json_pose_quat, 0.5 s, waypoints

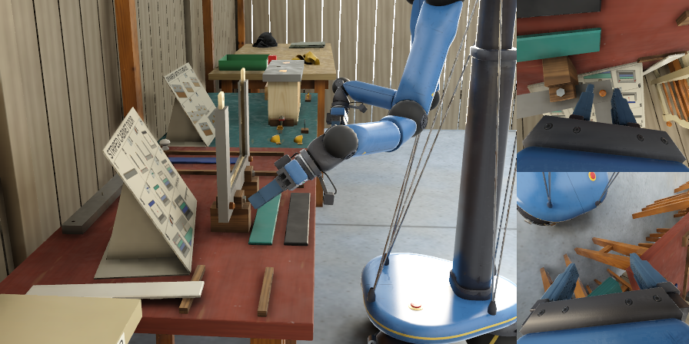R 341 -221 1, 8 56 -83, 19 81 56, 94. L 538 672 101, 81 18 -56, 3 94 34, 34. Base. Camera 404 1893 555, 10 -95 -30, -99 -10 -1
{"right": {"position": [0.341, -0.221, 0.001], "rotation": [0.009, 0.103, 0.950, 0.294], "gripper": 0.094}, "left": {"position": [0.538, 0.672, 0.101], "rotation": [0.444, 0.089, 0.879, 0.147], "gripper": 0.034}, "base": [0.000, 0.000, 0.000]}

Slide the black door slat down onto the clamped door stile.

{"right": {"rotation": [0.010, 0.107, 0.950, 0.294]}, "left": {"position": [0.516, 0.625, 0.099], "rotation": [0.295, 0.268, 0.894, 0.204], "gripper": 0.074}}
